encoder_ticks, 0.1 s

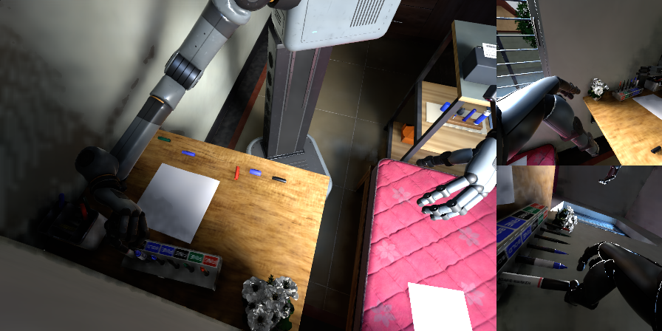R joints -10 37 29 62 -47 62 10, 491 -609 167, 92 -26 -29, 35 89 29, 13, tips 26 25 108, 26 65 109, 6 44 75, -13 40 67. L joints 60 75 -80 106 -34 21 151, 522 46 265, -21 -60 -77, -83 52 -18, 96, tips 17 13 122, 29 -106 123, 6 -107 125, -18 -107 121. Torso joints 682. Base. Camera 686 -356 754, -50 10 -86, 21 98 -1
1935,2474,2373,2752,1511,2753,2157,13,26,25,108,26,65,109,6,44,75,-13,40,67,2734,2896,1138,3253,1665,2284,3769,96,17,13,122,29,-106,123,6,-107,125,-18,-107,121,682,0,0,2048

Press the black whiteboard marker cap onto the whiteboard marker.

1908,2488,2375,2789,1509,2756,2185,14,28,24,109,25,66,109,6,44,74,-13,40,66,2733,2897,1139,3254,1665,2284,3769,96,17,13,122,29,-106,124,6,-107,125,-18,-107,121,682,0,0,2048
